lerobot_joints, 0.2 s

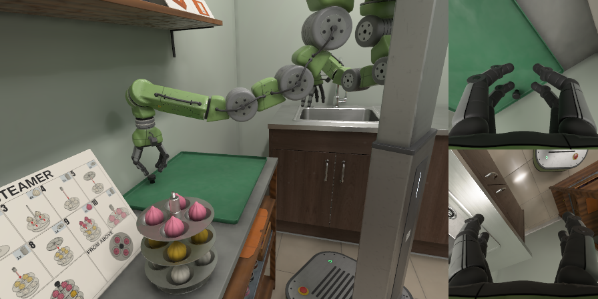R joints 24 -34 96 56 105 165 -9, 410 -342 212, 0 0 -100, 0 100 0, 126, tips 18 -74 147, 18 74 147, -18 74 147, -18 -74 147. L joints 49 33 25 48 136 131 -20, 466 610 131, 7 -2 -100, 26 97 0, 31, tips 19 23 147, 18 -23 146, -18 -23 146, -18 23 147. Torso joints 750. Base. Camera -342 1002 490, 70 -63 -33, -68 -73 -5
{"right_j1.pos": 23.9, "right_j2.pos": -33.6, "right_j3.pos": 96.2, "right_j4.pos": 55.7, "right_j5.pos": 104.9, "right_j6.pos": 164.8, "right_j7.pos": -9.0, "right_grip.pos": 100, "right_thumb_x.pos": 18.4, "right_thumb_y.pos": -73.9, "right_thumb_z.pos": 146.7, "right_index_x.pos": 18.4, "right_index_y.pos": 73.7, "right_index_z.pos": 146.7, "right_middle_x.pos": -18.4, "right_middle_y.pos": 73.7, "right_middle_z.pos": 146.7, "right_ring_x.pos": -18.4, "right_ring_y.pos": -73.7, "right_ring_z.pos": 146.7, "left_j1.pos": 48.6, "left_j2.pos": 32.5, "left_j3.pos": 25.5, "left_j4.pos": 47.6, "left_j5.pos": 136.3, "left_j6.pos": 130.8, "left_j7.pos": -20.3, "left_grip.pos": 24, "left_thumb_x.pos": 18.7, "left_thumb_y.pos": 23.3, "left_thumb_z.pos": 146.8, "left_index_x.pos": 18.4, "left_index_y.pos": -23.4, "left_index_z.pos": 146.3, "left_middle_x.pos": -18.4, "left_middle_y.pos": -23.3, "left_middle_z.pos": 146.5, "left_ring_x.pos": -18.4, "left_ring_y.pos": 22.9, "left_ring_z.pos": 146.7, "t1.pos": 749.9, "forward.pos": 0.0, "left.pos": 0.0, "turn_left.pos": 0.0}

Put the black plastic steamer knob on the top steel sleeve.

{"right_j1.pos": 23.9, "right_j2.pos": -33.6, "right_j3.pos": 96.2, "right_j4.pos": 55.6, "right_j5.pos": 104.9, "right_j6.pos": 164.9, "right_j7.pos": -9.0, "right_grip.pos": 100, "right_thumb_x.pos": 18.4, "right_thumb_y.pos": -73.8, "right_thumb_z.pos": 146.7, "right_index_x.pos": 18.4, "right_index_y.pos": 73.6, "right_index_z.pos": 146.7, "right_middle_x.pos": -18.4, "right_middle_y.pos": 73.6, "right_middle_z.pos": 146.7, "right_ring_x.pos": -18.4, "right_ring_y.pos": -73.6, "right_ring_z.pos": 146.7, "left_j1.pos": 42.8, "left_j2.pos": 36.7, "left_j3.pos": 17.1, "left_j4.pos": 49.1, "left_j5.pos": 140.7, "left_j6.pos": 122.6, "left_j7.pos": 8.8, "left_grip.pos": 24, "left_thumb_x.pos": 18.7, "left_thumb_y.pos": 23.9, "left_thumb_z.pos": 146.9, "left_index_x.pos": 18.4, "left_index_y.pos": -23.3, "left_index_z.pos": 146.4, "left_middle_x.pos": -18.4, "left_middle_y.pos": -23.9, "left_middle_z.pos": 146.6, "left_ring_x.pos": -18.4, "left_ring_y.pos": 23.7, "left_ring_z.pos": 146.8, "t1.pos": 749.9, "forward.pos": 0.0, "left.pos": 0.0, "turn_left.pos": 0.0}
